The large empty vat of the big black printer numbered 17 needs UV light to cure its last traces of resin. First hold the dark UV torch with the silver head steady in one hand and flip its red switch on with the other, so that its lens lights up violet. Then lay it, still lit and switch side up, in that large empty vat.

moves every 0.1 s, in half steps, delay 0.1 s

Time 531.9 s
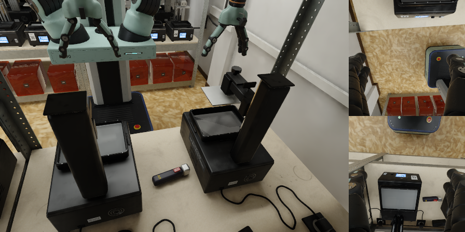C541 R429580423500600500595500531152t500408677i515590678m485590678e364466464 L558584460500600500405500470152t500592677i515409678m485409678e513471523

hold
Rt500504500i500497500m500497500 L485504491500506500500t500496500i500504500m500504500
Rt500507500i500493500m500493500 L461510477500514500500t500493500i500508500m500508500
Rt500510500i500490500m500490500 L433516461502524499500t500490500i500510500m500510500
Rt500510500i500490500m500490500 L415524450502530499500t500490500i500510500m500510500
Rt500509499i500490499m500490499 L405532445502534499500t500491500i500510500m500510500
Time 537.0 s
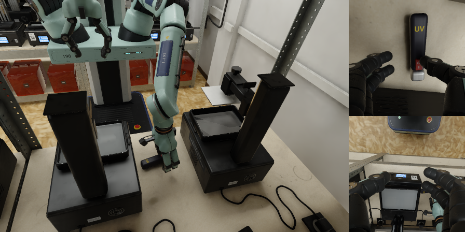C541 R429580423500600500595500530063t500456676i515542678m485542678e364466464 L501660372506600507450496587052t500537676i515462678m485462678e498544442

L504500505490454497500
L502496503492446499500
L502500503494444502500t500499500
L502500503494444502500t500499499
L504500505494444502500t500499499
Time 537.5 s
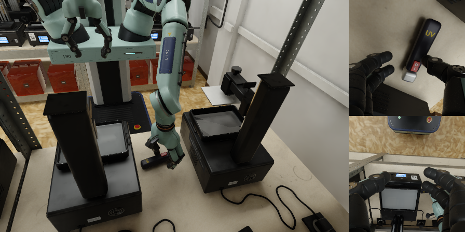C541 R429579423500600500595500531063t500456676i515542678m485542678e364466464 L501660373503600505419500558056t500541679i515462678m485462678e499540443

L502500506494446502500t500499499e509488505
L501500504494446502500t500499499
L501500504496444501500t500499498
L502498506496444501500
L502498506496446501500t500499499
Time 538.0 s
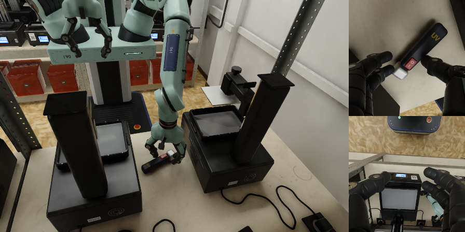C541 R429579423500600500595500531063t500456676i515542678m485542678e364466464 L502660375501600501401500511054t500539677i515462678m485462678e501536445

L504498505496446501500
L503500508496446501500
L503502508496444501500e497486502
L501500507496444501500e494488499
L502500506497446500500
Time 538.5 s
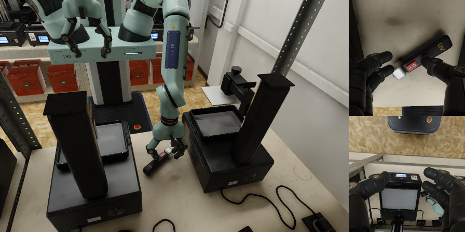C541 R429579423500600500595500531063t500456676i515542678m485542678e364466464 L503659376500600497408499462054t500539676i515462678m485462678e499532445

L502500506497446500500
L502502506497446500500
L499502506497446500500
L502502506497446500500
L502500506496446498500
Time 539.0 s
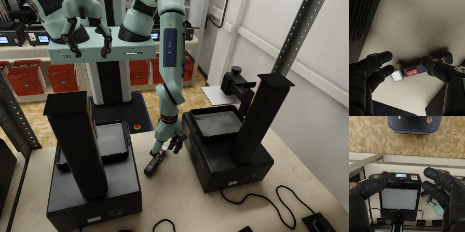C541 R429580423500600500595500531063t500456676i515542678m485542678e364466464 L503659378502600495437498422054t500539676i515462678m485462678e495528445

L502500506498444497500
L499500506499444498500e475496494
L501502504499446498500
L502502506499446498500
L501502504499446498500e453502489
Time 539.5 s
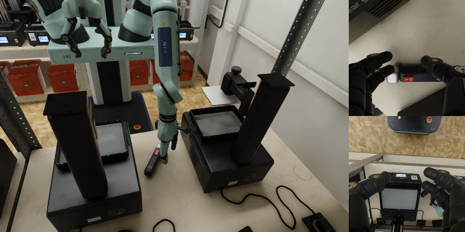C541 R429580423500600500595500531063t500456676i515542678m485542678e364466464 L504660379506600496483497402054t500539676i515462678m485462678e488526444

L502500506499446498500e443506486
L501500504500446497500e439510487
L502500506502444499500e440514489
L501502504502446499500e440520489
L501502504500446500500e443524489
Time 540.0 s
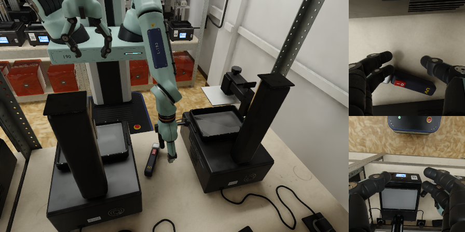C541 R429579423500600500595500531063t500456676i515542678m485542678e364466464 L505660381508600499533497406054t500539676i515462678m485462678e475528441

L501508504499448498500e444532488
L503530500500462497500e456550486
L502554499502480499500e470566485
L503558500500492500500e480562488
L501544502e484544492
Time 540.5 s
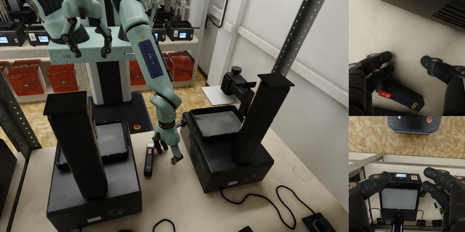C541 R429580423500600500595500531063t500456676i515542678m485542678e364466464 L505667381509600503562497422053t500539676i515462678m485463677e463539437

L501534502m500499502
hold
Lm500498504
Lm500498504
Lt500501501m500498505
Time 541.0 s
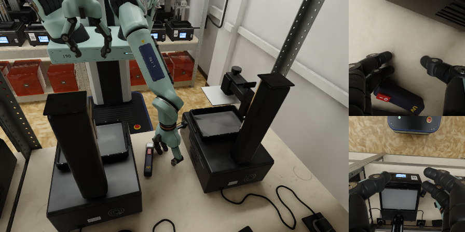C541 R429579424500600500595500531063t500456676i515542678m485542678e364465464 L505668381507600503562498422053t500538676i515462677m485463675e462543437

L501518502i500500502
L500492503m500497505e471492502
L497468502498506494500e459478507
L494446502497516492500i500500499e455462510
L492444499495530494500m500501499e466454512
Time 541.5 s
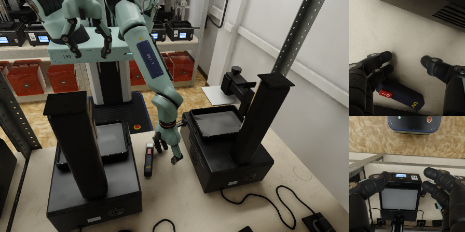C541 R429580423500600500595500530063t500456676i515542678m485542678e364466464 L505663381508600502560497420055t500539677i515462679m485460681e459541437

L490470500495544497500m500502497e483460511
L489494499496554498500m500502498
L489500499494556499500
L489498499494556499500
L490498500493556501500
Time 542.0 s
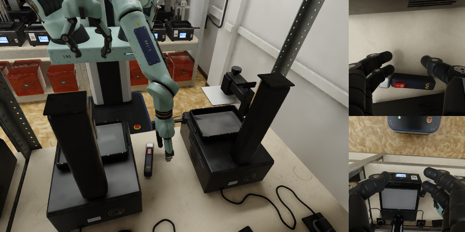C541 R429579423500600500595500531063t500456676i515542678m485542678e364466464 L502658381509599493521492403054t500539677i515462678m485463678e457531440

L489500499493556501500
L488500497494556502500
L487500500495556504500
L489500499495556504500
L488500497495556504500
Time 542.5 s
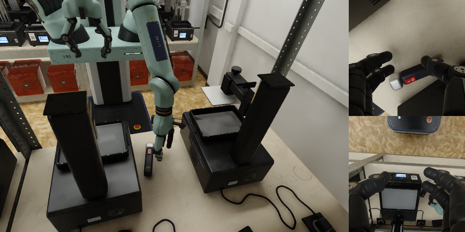C541 R429579423500600500595500531063t500456676i515542678m485542678e364466464 L499658381502599485470486406054t500539677i515462678m485463678e468522442

L486500496497556505500
L486500496497556505500
L486500496498556507500
L485500497498556507500
L483500495498554507500
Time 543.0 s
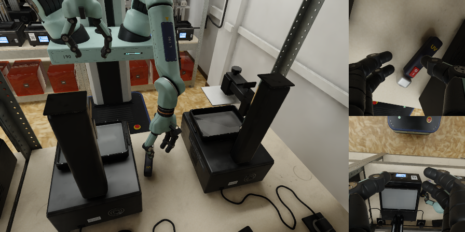C541 R429579423500600500595500531063t500456676i515542678m485542678e364466464 L494658379490598484428482433054t500539677i515462678m485463678e483521444

L482502494499554508500
L479504493501556507500
L478504495501556507500
L474502493502556506500
L478518492502546506500
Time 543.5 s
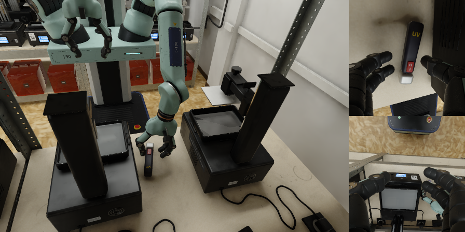C541 R429580423500600500595500531063t500456676i515542678m485542678e364466464 L489658378478597492406477477054t500539677i515462678m485463678e492526445

L485544494501532504500
L493558498501516502500
L497552500
L500534500
L496532501500500503500i500497502m500495502
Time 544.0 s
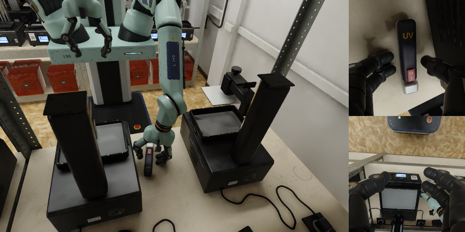C541 R429579423500600500595500531063t500456676i515542678m485542678e364466464 L487666377476597498403476496050t500539677i515466676m485467676e493538442

Li500494503m500493503
Li500492504m500490504
Li500491504m500489504
L491524502t500497500i500495504m500495504
L494510502501502507500t500498500i500496503m500496503
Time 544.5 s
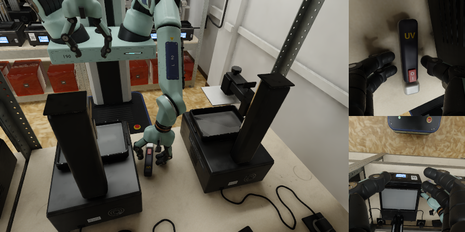C541 R429579424500600500595500531063t500456676i515542678m485542678e364466464 L487666377478597498403477496048t500539677i515468676m485469676e492538441

L497498505501504507500t500492498i500502501m500502501
L499496506t500484495i500510498m500510498
L501498504t500479493i500516496m500516496
Lt500504501i500498501m500497501
Lt500510503i500493502m500493502
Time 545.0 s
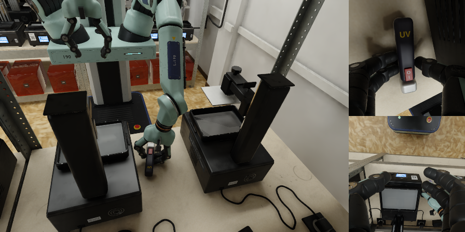C541 R429579423500600500595500530063t500456676i515542678m485542678e364466464 L487666378475597499403475498029t500525673i515474676m485474676e493537442

L501500502500500500500t500511504i500492503m500492502
L501500502t500504502i500497501m500496501
Lt500500501m500499500e512502503
L499500498t500498499e525506506
Le529506508
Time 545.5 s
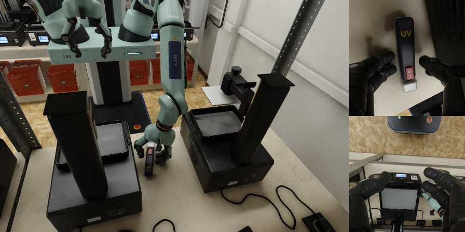C541 R429579423500600500595500531063t500456676i515542678m485542678e364466464 L487666378475597499403475498045t500535677i515467678m485467678e494537442

Le530506509
L500500500e530508509
Le530510509
Le529512508
Le529510510
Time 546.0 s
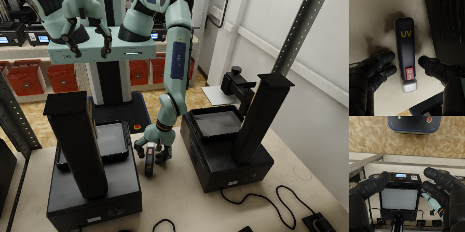C541 R429580423500600500595500531063t500456676i515542678m485542678e364466464 L487666378475597499403475498044t500534676i515467678m485467678e502539445

Le525510509
hold
hold
L500502500500500497500i500501500
L501502502502498486500t500497500i500504500m500504500
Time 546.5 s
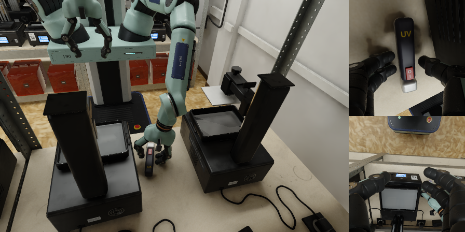C541 R429580423500600500595500531063t500456676i515542678m485542678e364466464 L487666378475597499403475498044t500534676i515467678m485467678e507541446

L501502502500498474500t500495500i500505500m500505500
L499500498501500479500i500505500
Lt500496500i500505500m500505500
Lt500495500i500505500m500505500
Lt500501500i500505500m500505500
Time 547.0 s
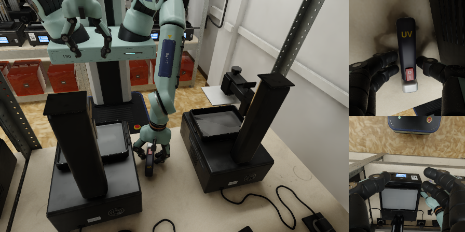C541 R429580423500600500595500531063t500456676i515542678m485542678e364466464 L488666378488599500401488497033t500529676i515474678m485473678e498537443

Lt500502500i500505500m500505500
L502498503499502498500t500495499i500503499m500503499
L513490513500520497500t500483495i500509497m500508497
L524482524501542494500t500473490i500515494m500514494
L528482529501554492500t500474489i500519492m500518493
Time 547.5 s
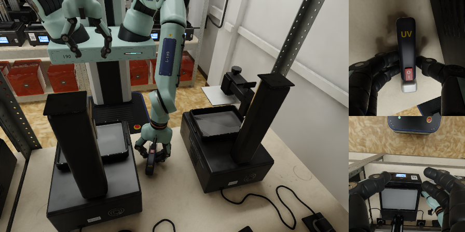C541 R429580423500600500595500531063t500456676i515542678m485542678e364466464 L489665379489599501401489507027t500526676i515477678m485476678e499536444

L525484529503558490500t500475490i500521492m500520493
L521488527503560490500
L520490525503562490500
L519492523503560490500e505486506
L516494523504560489500
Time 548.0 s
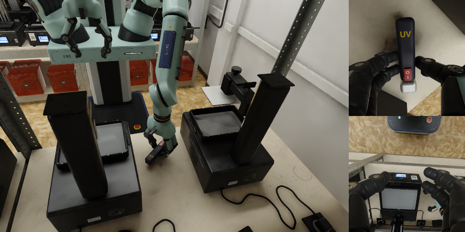C541 R429580423500600500595500531063t500456676i515542678m485542678e364466464 L496661387500600505418497557026t500525676i515477678m485476678e500530446

L513494523504560489500
R502500499 L512492521504560489500
R506504488496496498500 L509492521504560489500
R513508474495494497500 L509494521504560489500
R519510459492490496500 L508496519504560489500
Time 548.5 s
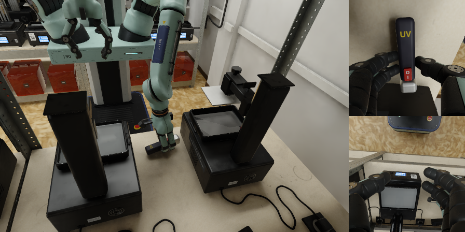C541 R430580421501600498595500532063t500456676i515542678m485542678e364466464 L499660392512599505460500592026t500525676i515477678m485476678e499525448

R525512447488486494500 L505496519504558486500
R530512441485484491500 L501496520502558486500
R533514438485484491500 L501496520500558484500
R538510439485482491500 L501500520499560486500e468474502
R541510442488482492500 L499504518498558484500e459476500
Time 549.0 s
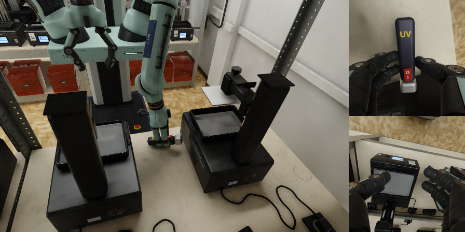C541 R438583407507599489590498544063t500456676i515542678m485542678e369469459 L501659397525597496514501599026t500525676i515477678m485476678e493518448

R538506452488484492500 L498504514495544481500e433482492
R537506460491486492500 L496504511491532476500e405488486
R538504467492486493500 L496506511490524475500e391498485
R537506476492488493500 L498508507489514473500
R536506484493488495500 L498508501486504470500
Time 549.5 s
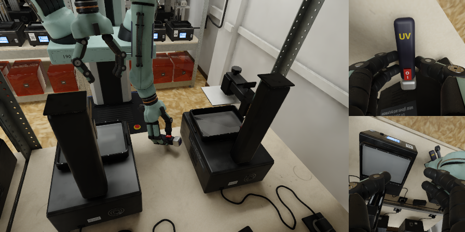C541 R448585395515597483582497557063t500456676i515542678m485542678e374473452 L501661400539590480547500588025t500525676i515477678m485477678e475515446

R534506488493490495500 L498508501484500470500
R540508489493488495500 L498512501481498467500
R551514493493484495500 L498514501478498459500
R557520495494480492500 L496516501475500453500
R561526493493476491500 L496516501474500452500
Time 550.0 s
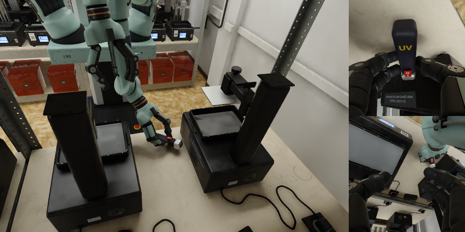C541 R460588393522596480575497566063t500456676i515542678m485542678e380476449 L501663400563570467547500588025t500525676i515478677m485477678e451525442

R561530490493472491500 L498514501475500456500
R560536486493470491500 L498512501481500467500e433590505
R558540480493470488500 L498504501488500479500
R555544479493468488500 L500482503495502494500
R554544478493470488500 L498458504501506504500i500522492
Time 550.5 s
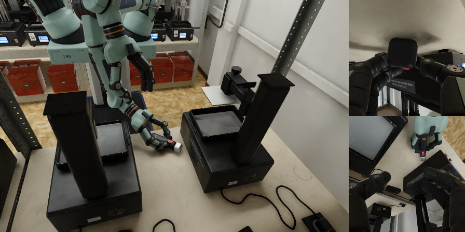C541 R476597389535592481555496583063t500456676i515542678m485542678e386485440 L501664400579544457548500588022t500523675i515477678m485480677e430547442

R555542479493472488500 L491430507505508509500
R555544482494474489500 L483410508505506509500e506388526
R554544485494476489500 L480396498507500512500e491378543
R556544486493478491500 L484396487511492517500e482384555
R554540490493482491500 L484414482511490517500e502398547
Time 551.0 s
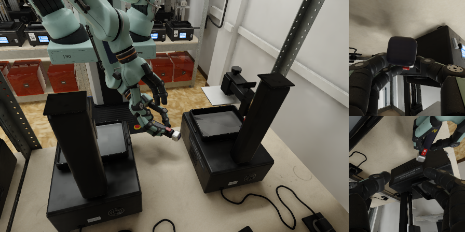C541 R491608384546588487533497594063t500456676i515542678m485542678e390500427 L498644400573553456551501586022t500523675i515477678m485480677e430525448

R549536494494486492500 L483438485510492515500e523424533
R539526495496490495500 L490468490
R527518496498494497500
R513508497498496497500
hold
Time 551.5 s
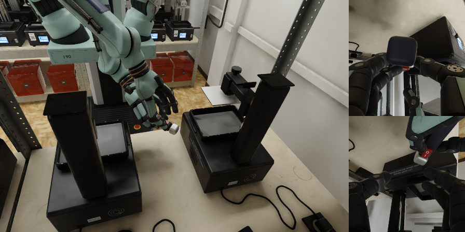C541 R502616383551585488523500597063t500456676i515542678m485542678e395511421 L495633398569562463548500588022t500523675i515477678m485480677e432508456

hold
R499500498 L501502502
R503500488 L503522508496496498500
R508500478 L505546516493494495500
R509500473 L506570523490492490500
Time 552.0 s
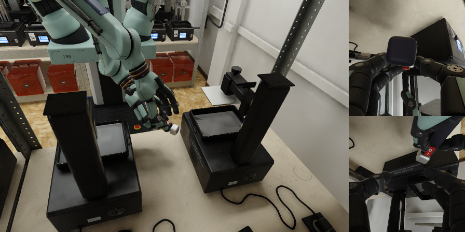C541 R502616381552585488522500597063t500456676i515542678m485542678e395512421 L495636399571560463546501589022t500523675i515477678m485480677e431510455

R507500477 L508586527488490489500
R504500486 L507594525487488487500
L508590519487486487500
L506574513490488487500
L505556509494490489500
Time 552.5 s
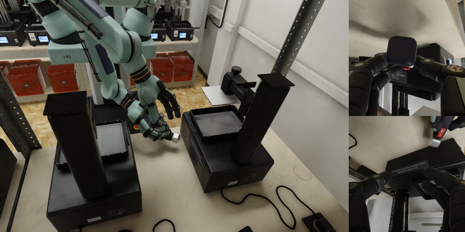C541 R504616377552585488522500598063t500456676i515542678m485542678e396516419 L498658405581548465536506593022t500523675i515477678m485480677e423537447

L505536506497492492500
L504522505
L501510502
L500504500500500500500
hold
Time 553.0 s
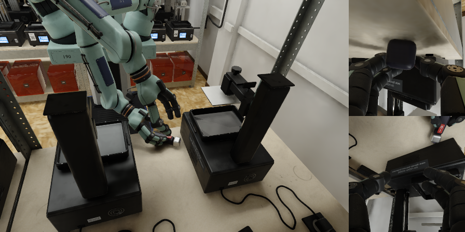C541 R504616377552585488522500597063t500456676i515542678m485542678e396516419 L499665406584543468532507594022t500523675i515477678m485480677e421550446

R499500498
hold
Lt500488496i500512496m500508497
L499500498t500501500i500501500m500501500
Li500499500m500499500
L499500498500500503500
L500498500503500510500t500500499i500499500m500498500
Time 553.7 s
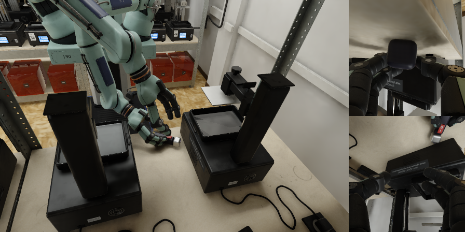C541 R503616377552585488522500597063t500456676i515542678m485542678e396516419 L499665406584543468532507594025t500526676i515476678m485480677e421550446

L502496499509500521500m500498500
L503496498513500533500t500504500i500495500m500493500
L505494496517500540500t500510501i500492500m500486501
L506496498518500542500t500512501i500492500m500485501
L506498498519500543500t500507501m500492501
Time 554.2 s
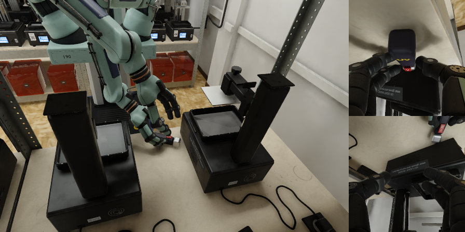C541 R503616377552585488522500597063t500456676i515542678m485542678e396516419 L499665405573563473531506595036t500530676i515471678m485473677e434536443

L506500498519502543500t500501500m500498500
L508498497519502543500
L508500497517502540500
L506502495516502536500
L505502496512502528500
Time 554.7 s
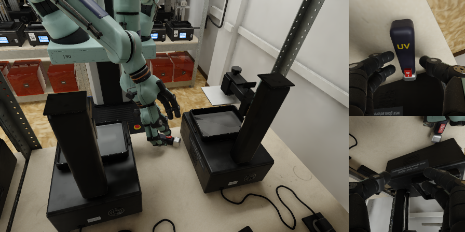C541 R503616377552585488522500597063t500456676i515542678m485542678e396516419 L499666405544588484531502595048t500536676i515466678m485465678e465520443

Li500499500
L500502500502500506500
hold
hold
Lt500499500i500501500m500501500
